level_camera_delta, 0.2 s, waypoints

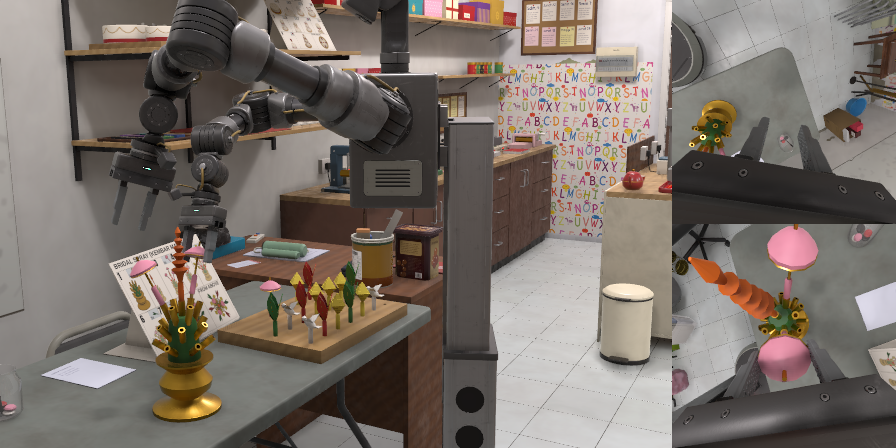R -334 424 1814, -14 93 -35, -81 9 57, 62. L -396 273 1478, -29 95 -13, -86 -32 -39, 41. Base. Camera 769, 0 19 98, 100 2 0

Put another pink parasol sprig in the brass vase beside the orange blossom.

R498508497500500500490 L500500500500500500501 B500500499
